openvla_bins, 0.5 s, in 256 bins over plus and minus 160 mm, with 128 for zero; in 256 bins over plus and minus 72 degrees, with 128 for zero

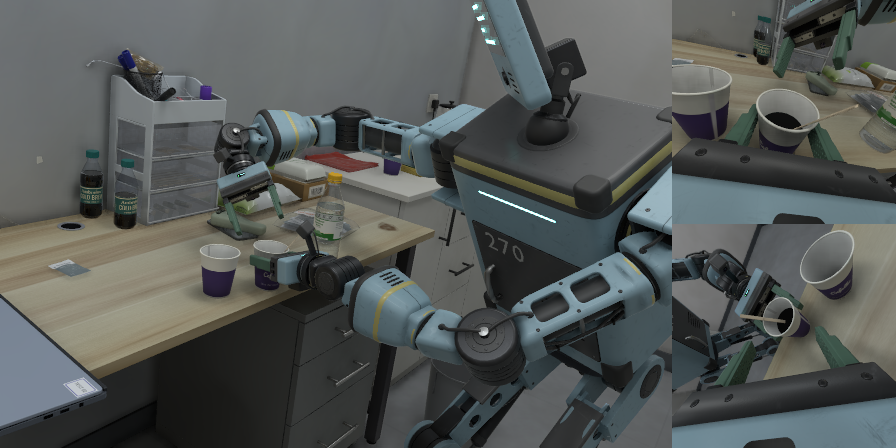R -164 -7 1364, 34 84 -43, -93 37 -1, 84. L -136 70 1325, -69 -14 71, 72 -11 68, 64. Camera 547, 14 -94 -30

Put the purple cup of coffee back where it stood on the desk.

127 158 132 108 85 153 194 128 128 128 128 128 128 146
